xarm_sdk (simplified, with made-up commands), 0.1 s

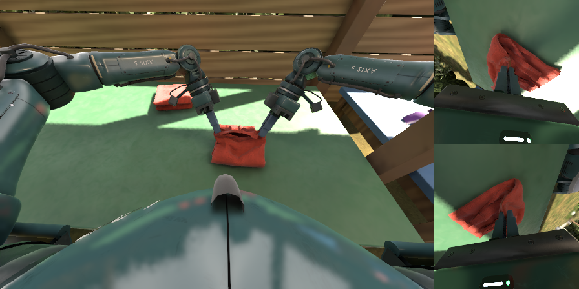R 429 -124 96, -36 41 -84, -92 1 40, 4. L 439 21 96, -38 -41 -83, 91 0 -41, 4. Base. Head 3 52. Camera 105 4 434, 62 3 -78, 5 -100 0
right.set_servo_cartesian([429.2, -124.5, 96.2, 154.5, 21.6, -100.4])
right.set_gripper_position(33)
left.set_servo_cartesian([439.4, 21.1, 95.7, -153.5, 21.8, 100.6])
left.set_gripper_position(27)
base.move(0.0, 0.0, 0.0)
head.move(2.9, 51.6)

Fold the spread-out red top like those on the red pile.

right.set_servo_cartesian([441.2, -124.2, 85.8, 150.8, 21.1, -101.8])
right.set_gripper_position(12)
left.set_servo_cartesian([453.1, 20.5, 85.4, -150.4, 21.3, 101.8])
left.set_gripper_position(10)
base.move(-0.1, 0.0, 0.0)
